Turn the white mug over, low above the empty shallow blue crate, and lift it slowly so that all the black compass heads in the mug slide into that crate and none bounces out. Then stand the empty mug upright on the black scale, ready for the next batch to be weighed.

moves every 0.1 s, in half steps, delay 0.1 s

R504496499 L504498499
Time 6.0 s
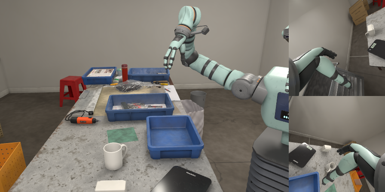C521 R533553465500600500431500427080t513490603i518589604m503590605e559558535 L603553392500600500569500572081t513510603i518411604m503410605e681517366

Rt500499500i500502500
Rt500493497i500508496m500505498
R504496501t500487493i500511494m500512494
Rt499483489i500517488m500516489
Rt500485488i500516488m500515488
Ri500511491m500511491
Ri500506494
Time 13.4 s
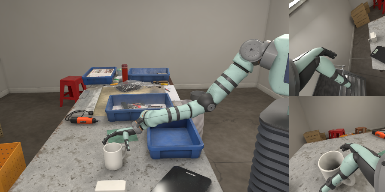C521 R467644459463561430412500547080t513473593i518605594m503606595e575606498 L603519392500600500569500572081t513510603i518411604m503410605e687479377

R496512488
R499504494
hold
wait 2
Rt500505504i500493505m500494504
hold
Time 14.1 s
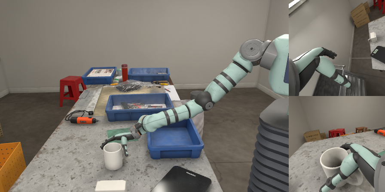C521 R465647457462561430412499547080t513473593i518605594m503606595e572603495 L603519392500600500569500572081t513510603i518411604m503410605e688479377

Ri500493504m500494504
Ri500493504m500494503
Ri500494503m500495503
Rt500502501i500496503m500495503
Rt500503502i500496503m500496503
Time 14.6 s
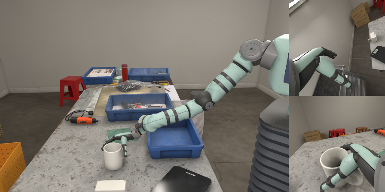C521 R465647457462561430412500547080t513478597i518596600m503598600e572603495 L603519392500600500569500572081t513510603i518411604m503410605e688479377

Rt500505503i500496503m500495503
Ri500500499m500495503
Rt500505502i500501499m500495502
Rt500508504m500495501
Rm500495500
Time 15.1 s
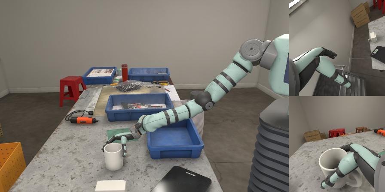C521 R465647457462561430412500547080t513484601i518593602m503590605e572603495 L603519393500600500569500572081t513510603i518411604m503410605e688479377

Rm500495500
Rt500499500m500495500
Rm500495500
Rt501500500i500499500m500499500
Rt500513503i500492502m500497500
Rt501525504i500485504m500494500
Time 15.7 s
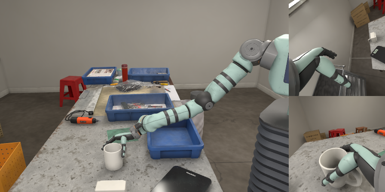C521 R465647457462561430412499547080t512487603i518594602m503583605e572603495 L603519392500600500569500572081t513510603i518411604m503410605e688479378

Rt501533503i499481504m500489500
Rt500526502m500487500
R504486499t501530499i499479504m500479498
R504466499
R507442505500498500500
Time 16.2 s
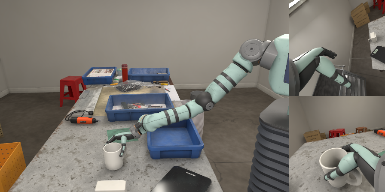C521 R465646457463561430412500547074t512497605i517585605m503582605e572603495 L602519392500600500569500572081t513510603i518411604m503410605e688479378

R516422514500496500500t502532500i500482503m501483498
R534420532500490500500
R559434551500480500500
R575450565502472498500
R580466572507466493500
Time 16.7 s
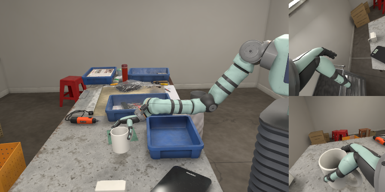C521 R473630464468561428408500540074t511495604i517584605m503580605e580610505 L603519392500600500569500572081t513510603i518411604m503410605e688479377

R582476572511464491500
R582476570515464490500
R581474568519462489500
R579476564523462489500
R574480561525464489500
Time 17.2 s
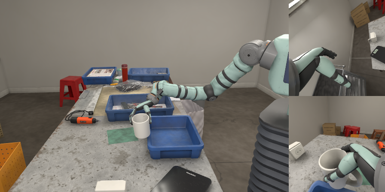C521 R495624483497572430401505509074t511495604i517584605m503580605e589606535 L603519393500600500569500572081t513510603i518411604m503410605e688479377

R570482557527466490500
R568486556529466494500t503534500i500483503m500485499
R565490552531468494500e517460550
R561494549532470496500e516464542
R558496545532470498500
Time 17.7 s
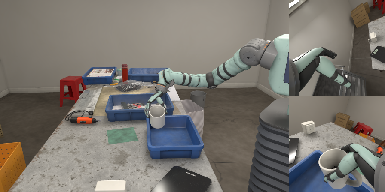C521 R517621501523588458403514478075t512495604i518585605m503580606e595595554 L603519393500600500569500572081t513510603i518411604m503410605e688479377

R558498541534472502500
R553502537537474503500
R549506534537474503500
R546508530537476505500
R542508525538478509500e520488516
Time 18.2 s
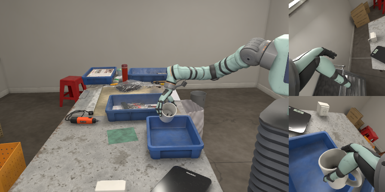C521 R531624512526596496411522461075t512495604i518585605m503580606e600585564 L603519393500600500569500572081t513510603i518411604m503410605e687480377

R537510519538480511500
R528508514536484511500
R521506509532488512500
R513504504526492511500
R508502499519494508500
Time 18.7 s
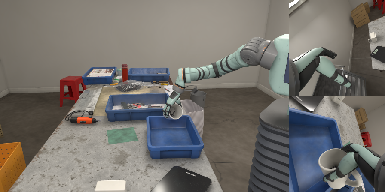C521 R538627518513594530415526455075t513495604i518585605m503580606e604583567 L603519392500600500569500572081t513510603i518411604m503410605e687480377

R506498499513496504500
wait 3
Rt501535500i499483503
R502496500
hold
R504496497
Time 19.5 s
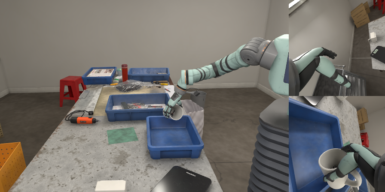C521 R538628518510592537415528455075t513495604i517585605m503580606e603582567 L603519393500600500569500572081t513510603i518411604m503410605e687480377

hold
hold
hold
R502494498509500505500
R503496494517498510500
R502502488526494513500
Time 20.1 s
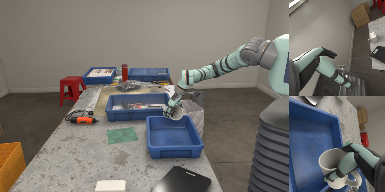C521 R538628518509591540415527456075t513495604i517585605m503580606e603583566 L603519393500600500569500572081t513510603i518411604m503410605e687480377

R500510484530492516500
R500518482533492518500
R502524484533494518500
R504528485533494518500
R508528485531492518500
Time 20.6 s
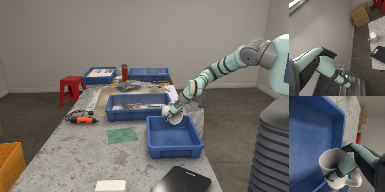C521 R537632515493577564413527459075t513495604i517585605m503580606e597587561 L603519392500600500569500572081t513510603i518411604m503410605e687480377

R510526485530492516500t500535500i500484503
R510522487528492516500
R510518487526492517500
R510512487526492517500
R511508489524492517500
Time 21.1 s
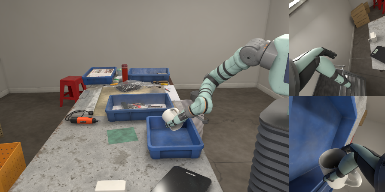C521 R538640512477554581412524459075t513495604i517585605m503580606e595596553 L603519392500600500569500572081t513510603i518411604m503410605e687480377

R509504489524492517500
R511502489524494517500
R511498489524494517500
R511498491524492517500
R511494491525492519500t499535500i500484503
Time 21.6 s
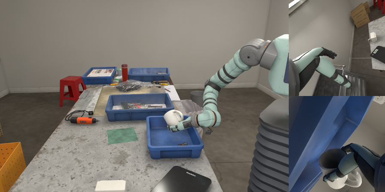C521 R540641509464529589411519458075t513495604i517585605m503580606e596602547 L603519392500600500569500572081t513510603i518411604m503410605e687480377

R513490490527492519500
R513484490527492521500
R511478491527492521500
R511474491527492521500e493502491
R511472491525490523500e491500493
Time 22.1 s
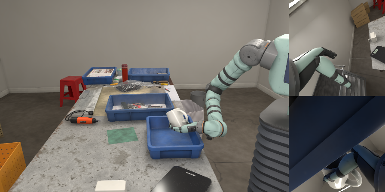C521 R542638506455498589412513455075t512495604i518585605m503580606e597605543 L603519392500600500569500572081t513510603i518411604m503410605e687479377

R511472492523492521500e494500497
R508472497516496512500
R504468499
R504466501
R504468501t500536500i500485503m501485499
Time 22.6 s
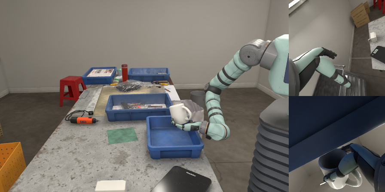C521 R544630504451477584413508452075t512495604i518585605m503580606e595604543 L603519392500600500569500572081t513510603i518411604m503410605e687480377

R502472500
R502478500
R502486500
hold
hold
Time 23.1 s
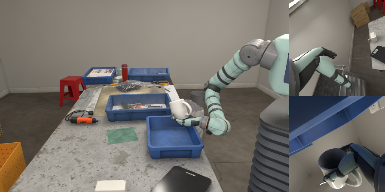C521 R544624504451478584413509452076t512495604i519586605m504580606e594603545 L603519393500600500569500572081t513510603i518411604m503410605e687480377

R504494499493502495500
R504492497486504488500
R506490497477506481500
R505488495469508476500t501536500i499485503m499485499
R503488494464508472500e508502503
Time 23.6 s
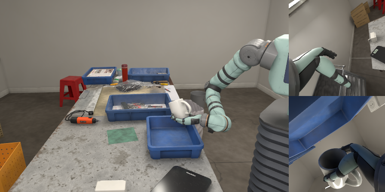C521 R544624504452491587412512453076t512495604i519586605m504580606e596603545 L603519393500600500569500572081t513510603i518411604m503410605e687480377

R503488490462508469500e508506499
R501488480459510467500e514518484
R500488468458510469500e516530468
R498490456458508469500e514536452
R498492450458508469500e512542436
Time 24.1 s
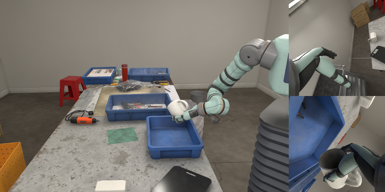C521 R544623499465538586413521455075t512495604i518586605m504580606e600607542 L603519393500600500569500572081t513510603i518411604m503410605e687479377

R497490444456508469500t502536500i499486503e510544422
R496490438456508471500e508542408
R493488432456508471500e505534397
R493490430456508471500e502526393
R493490428456506473500
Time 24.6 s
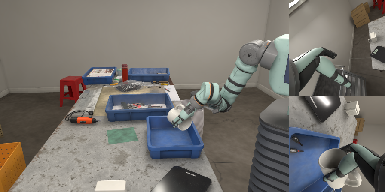C521 R543623482489577562417527451076t513495604i518587605m504580606e602619519 L603519392500600500569500572081t513510603i518411604m503410605e687479377

R492492426454506474500e487504417
R492496424454506476500e471492459
R490498425454506476500e465488482
R490500427452506476500e475492481
R490502425451508476500e485494480
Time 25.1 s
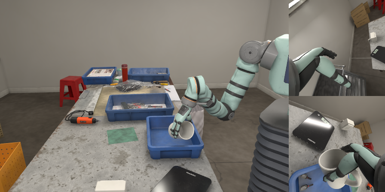C521 R541624462512595528421526445076t513495604i518587605m503580606e598619500 L603519392500600500569500572081t513510603i518411604m503410605e687479378

R490504425451506478500e483494496
R490506427451506478500e492496497
R491508429451506480500e497500496
R491510433449506480500e502500500
R492518439449506482500e507502507
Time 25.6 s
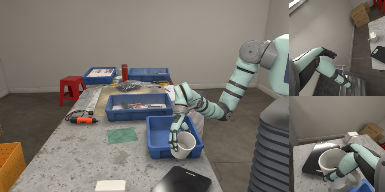C521 R539626437537590477423516439076t512495604i518587605m503580606e595618497 L603519392500600500569500572081t513510603i518411604m503410605e687479378

R493528444450506484500e509504509
R495536458454506486500e510506513
R496540472462506489500e508504515
R498542488479504495500e507502507
R502538498494502499500e506502499
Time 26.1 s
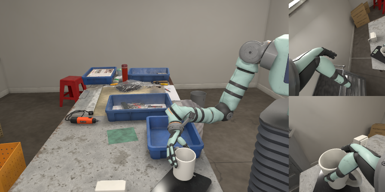C521 R537634422548564440422501438076t512495604i518587605m503580606e596619499 L603519392500600500569500572081t513510603i518411604m503410605e687479378

R504522499
hold
hold
hold
R502498502
R502502502
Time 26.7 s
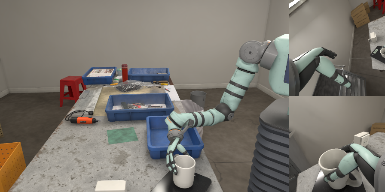C521 R537640421548562438421500439076t511495604i518587605m503580606e597619499 L603519392500600500569500572081t513510603i518411604m503410605e687479378

R502506502
R502506502
R502506500
R502506500
R502506502
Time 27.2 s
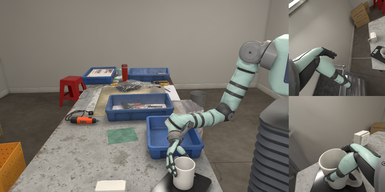C521 R537642422548562438421500439076t512495604i518587605m503580606e598619498 L603519392500600500569500572081t513510603i518411604m503410605e687479378

R502508502e497498504
R502494500e498500498
Re501500496
hold
hold
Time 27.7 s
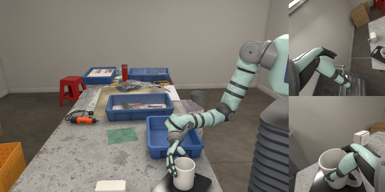C521 R536642422548562438421500439076t512495604i518587605m503580606e598619498 L603519392500600500569500572081t513510603i518411604m503410605e687480377

hold
Rt503537500i499485503
R504498499500500500500t502526501i499490502m501489499
R502498500t500507501i500498501m500497500
Rt500499500i501502500m500501500
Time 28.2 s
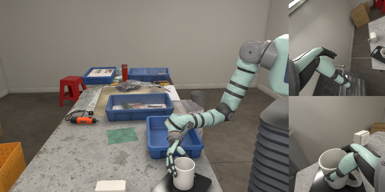C521 R536642422548562438421500439076t512495604i517586605m503580606e598619498 L603519393500600500569500572081t513510603i518411604m503410605e687479378

R500496502t500498500i501502500m500501500
Rt500499500i500499500m500502500
R500498502t500500501i499500500m500503500
R500496502t500496499i500505497m500507499
R500496502t501489495i500511493m500513496
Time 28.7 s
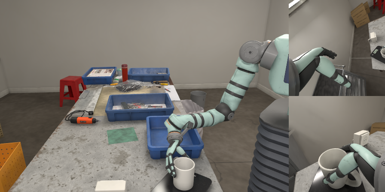C521 R536643422548562438421500439080t512490603i518590604m503583606e597619499 L603519392500600500569500572081t513510603i518411604m503410605e687479377

R501496504t501486491i500515488m500517491
R499494506t503487491i500513490m500513493
R497490508t501494495i500506495m500510493
R492482513t499498499i500500501
R486472520t499501500i500498502m500503498
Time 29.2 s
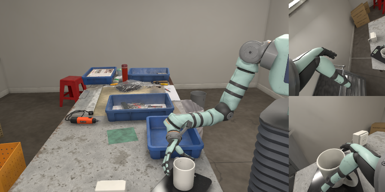C521 R535642423548562438421500439080t514474594i518606593m503601598e597619499 L603519392500600500569500572081t513510603i518411604m503410605e687479378

R481456527
R480442531
R482434529
R483432526
R486438520e476486515
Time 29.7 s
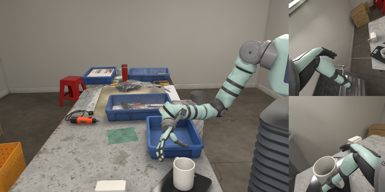C521 R530630430548562438421500439080t513475594i518604595m503604596e591616506 L603519393500600500569500572081t513510603i518411604m503410605e687479378

R492450515e479488509
R495462511e485490508
R497472506e488494504
hold
hold
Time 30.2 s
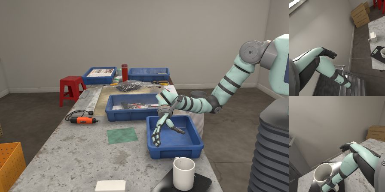C521 R527618434548562438421500439080t513475594i518604595m503604596e586613509 L603519392500600500569500572081t513510603i518411604m503410605e687479377

hold
hold
hold
hold
hold
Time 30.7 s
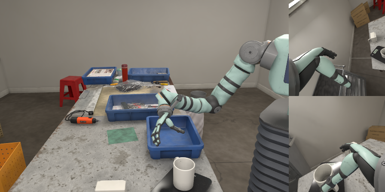C521 R527618434548562438421500439080t513475594i518604595m503604596e586613509 L603519392500600500569500572081t513510603i518411604m503410605e687479377

hold
hold
hold
hold
hold
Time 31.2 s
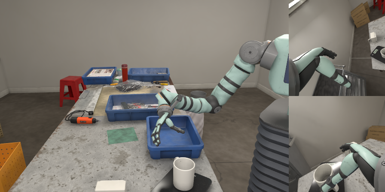C521 R527618434548562438421500439080t513475594i518604595m503604596e586613509 L603519392500600500569500572081t513510603i518411604m503410605e687479377

done
